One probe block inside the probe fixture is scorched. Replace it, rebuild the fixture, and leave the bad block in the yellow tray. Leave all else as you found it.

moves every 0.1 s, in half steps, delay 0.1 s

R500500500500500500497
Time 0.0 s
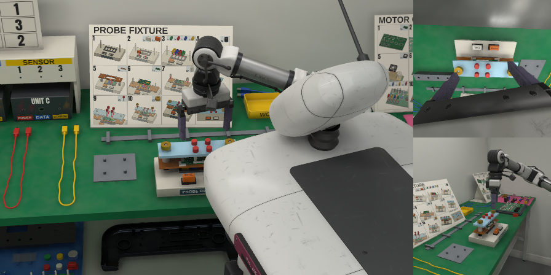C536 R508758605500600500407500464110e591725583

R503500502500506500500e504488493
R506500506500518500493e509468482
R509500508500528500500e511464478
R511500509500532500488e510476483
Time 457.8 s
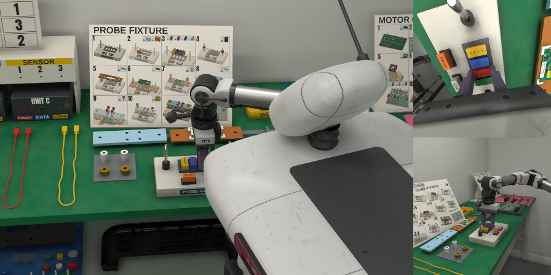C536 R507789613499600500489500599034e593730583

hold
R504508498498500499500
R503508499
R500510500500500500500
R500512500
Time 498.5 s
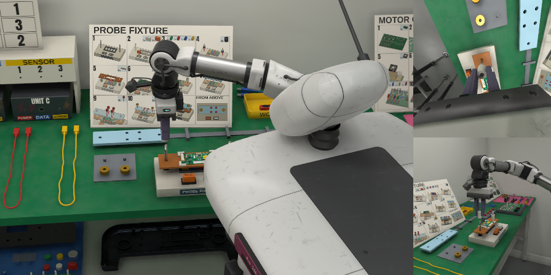C536 R483765611500600500489500599019e569718588

R500510500
R500504500
hold
hold
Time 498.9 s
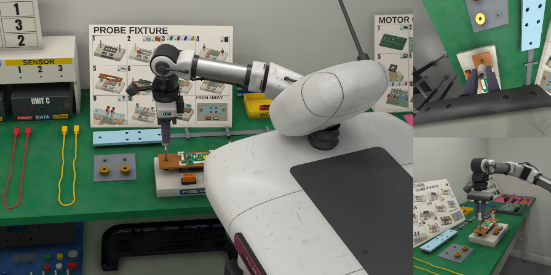C536 R483767611500600499489501599019e570719588

R500500500
R500502500
R502504501
R502504501
R499504502
R497504501
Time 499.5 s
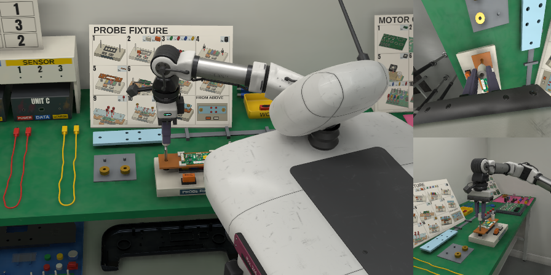C536 R483768611500600499489501599019e570719588

R500506500
R501506498
R500506500
R500506500
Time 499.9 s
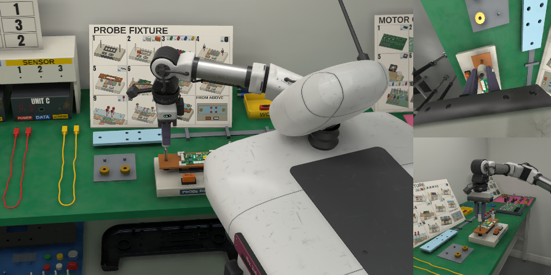C536 R483769611500600499489501599019e570719589

R500506500
R500506500
R500506500
R500506500
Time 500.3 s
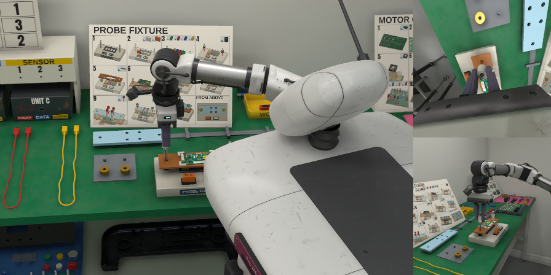C536 R483770611500600499489501599019e570720589

R501506498
R501508498
R500510500
R500512500
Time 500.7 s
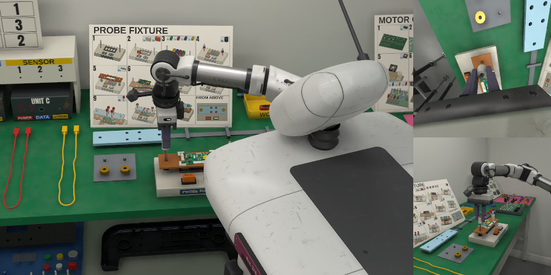C536 R483771611500600499489501599019e571720589

R500512500
R500512500
R500510500
R500510500
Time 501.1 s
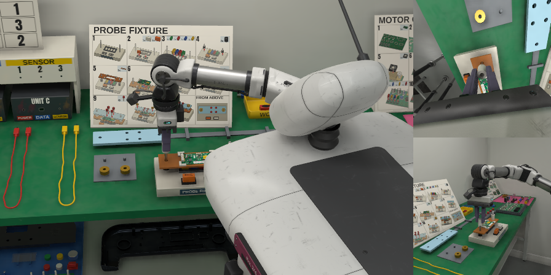C536 R483774611500600499489501599019e571722589

R502510501
R502512501
R500512500
R498510499
